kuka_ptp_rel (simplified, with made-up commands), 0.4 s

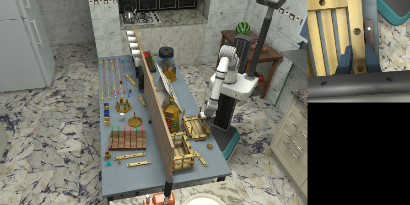R joints -9 48 109 -18 38 -23, 510 26 69, -21 -22 -95, -73 69 0, 21. Torso joints 600. Base. Camera 1823 480 1369, -62 -45 -64, -58 81 0

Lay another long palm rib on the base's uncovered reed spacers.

PTP_REL {A1 0.00, A2 0.42, A3 -0.25, A4 -0.06, A5 -0.14, A6 0.08}
GRIP(13.0)
